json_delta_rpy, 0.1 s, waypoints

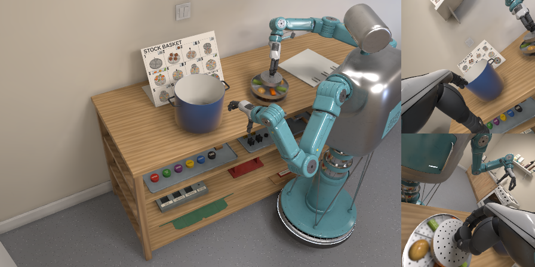R 467 31 1012, 0 0 -100, -53 85 0, 29, tips 15 25 124, 24 69 125, 7 69 125. L 293 520 1092, 34 -6 -94, -92 16 -34, 96, tips 15 12 123, 21 -106 124, 4 -106 125. Base. Camera -350 1477 2128, 47 -53 -70, -72 -69 3

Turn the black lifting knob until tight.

{"right": {"position": {"x": -0.1, "y": 0.2, "z": -7.4}, "rotation": {"roll": 0.1, "pitch": -0.5, "yaw": -34.0}, "grip": 0.15, "thumb": {"thumb_x": 2.0, "thumb_y": 26.4, "thumb_z": -8.0}, "index": {"index_x": -1.9, "index_y": -13.2, "index_z": -3.8}, "middle": {"middle_x": -0.9, "middle_y": -12.1, "middle_z": -4.0}}, "left": {"position": {"x": 0.1, "y": -0.5, "z": 0.5}, "rotation": {"roll": 0.0, "pitch": 0.3, "yaw": 0.1}}, "base": {"forward": -0.4, "left": -0.1, "turn_left": 0.0}}
